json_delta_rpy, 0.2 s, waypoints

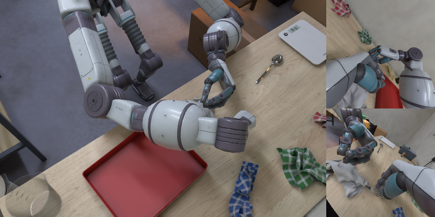R 873 -30 894, -4 0 -100, -13 99 0, 0, tips 19 53 152, 33 64 155, 5 64 155. L 745 -52 969, 26 -96 -6, -93 -27 25, 0, tips 21 -47 152, 30 -62 154, 5 -63 153. Base. Camera 1069 -467 1790, -41 29 -87, 58 82 0

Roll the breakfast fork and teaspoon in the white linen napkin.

{"right": {"position": {"x": 0.6, "y": -0.4, "z": -7.3}, "thumb": {"thumb_x": 1.0, "thumb_y": 2.0, "thumb_z": -0.6}, "index": {"index_x": -0.5, "index_y": -2.1, "index_z": -0.7}, "middle": {"middle_x": -0.3, "middle_y": -0.8, "middle_z": -0.1}}, "left": {"position": {"x": 0.7, "y": -0.1, "z": -0.9}, "rotation": {"roll": 0.0, "pitch": 0.1, "yaw": 0.4}, "thumb": {"thumb_x": 3.4, "thumb_y": -29.4, "thumb_z": -13.2}, "index": {"index_x": -1.3, "index_y": 19.8, "index_z": -9.8}, "middle": {"middle_x": 1.6, "middle_y": 11.7, "middle_z": -6.7}}, "base": {"forward": 0.9, "left": 0.0, "turn_left": 0.0}}
